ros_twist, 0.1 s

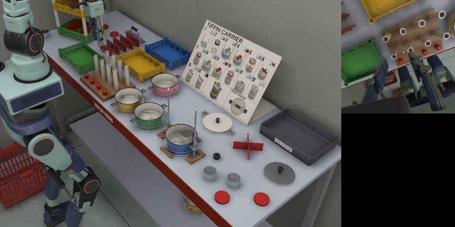R 356 51 207, 1 0 -100, -14 -99 0, 51. Base. Camera -351 -1339 1011, 49 61 -63, 78 -63 0

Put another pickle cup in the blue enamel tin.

twist: {linear: {x: -0.026, y: 0.233, z: -0.050}, angular: {x: -0.02, y: 0.03, z: -0.08}}
gripper: {position: 0.051}
cmd_vel: {linear: {x: 0.000, y: 0.000}, angular: {z: 0.00}}
